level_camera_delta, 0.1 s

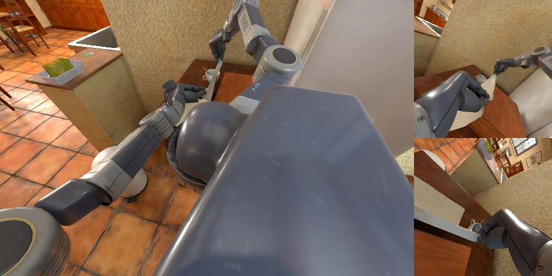R 61 316 769, 19 94 28, -89 4 46, 0, tips 14 39 126, 19 54 126, 2 49 126, -12 47 122, -28 48 109. L -17 319 490, 82 25 52, 51 10 -85, 0, tips 14 -40 125, 22 -49 125, 4 -51 126, -13 -47 122, -27 -49 110. Camera 514, 0 76 64, 100 0 0

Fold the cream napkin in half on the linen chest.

R499525500500500500500t505534484i501482492m503489494r500501500l500500500 L500525501500500500500t505470485i497516493m500509494r500499500
